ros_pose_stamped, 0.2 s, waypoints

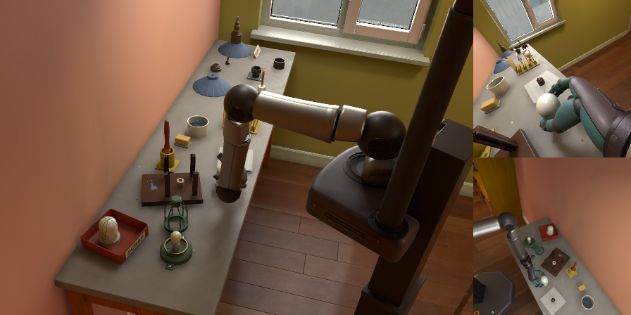R 579 -65 57, 80 -22 -56, -27 -96 0, 60, tips 15 9 125, 24 84 125, 6 85 126, -10 40 67, -22 39 60. Base. Camera -237 965 1134, 48 -64 -61, -76 -64 7
pose: {position: {x: 0.5793, y: -0.0647, z: 0.0571}, orientation: {x: 0.875, y: -0.118, z: 0.465, w: 0.063}}
gripper: {position: 0.0601}
thumb: {thumb_x: 0.0154, thumb_y: 0.0092, thumb_z: 0.1247}
index: {index_x: 0.0237, index_y: 0.0838, index_z: 0.1254}
middle: {middle_x: 0.0062, middle_y: 0.0848, middle_z: 0.1257}
ring: {ring_x: -0.0099, ring_y: 0.0402, ring_z: 0.0667}
little: {little_x: -0.0217, little_y: 0.0388, little_z: 0.0600}
base: {forward: 0.0000, left: 0.0000, turn_left: 0.000}

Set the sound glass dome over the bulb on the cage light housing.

pose: {position: {x: 0.5824, y: -0.0656, z: 0.0534}, orientation: {x: 0.875, y: -0.118, z: 0.465, w: 0.062}}
gripper: {position: 0.0535}
thumb: {thumb_x: 0.0154, thumb_y: 0.0122, thumb_z: 0.1247}
index: {index_x: 0.0237, index_y: 0.0788, index_z: 0.1254}
middle: {middle_x: 0.0062, middle_y: 0.0798, middle_z: 0.1257}
ring: {ring_x: -0.0099, ring_y: 0.0402, ring_z: 0.0656}
little: {little_x: -0.0215, little_y: 0.0388, little_z: 0.0601}
base: {forward: 0.0001, left: 0.0001, turn_left: 0.000}
